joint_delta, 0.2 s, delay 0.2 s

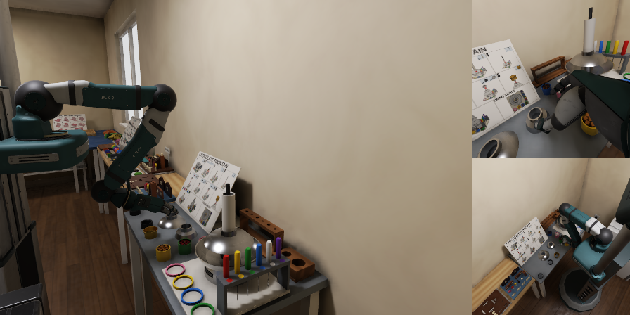R joints -4 83 137 -101 65, 398 64 139, 53 59 -62, 75 -67 0, 44, tips 15 6 124, 15 88 126, 6 43 74. Torso joints 842. Base. Camera 325 -962 564, 31 92 -22, 95 -32 0

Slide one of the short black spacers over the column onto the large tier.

R325534465503503499t500500500i500500500m500500499 B500500500
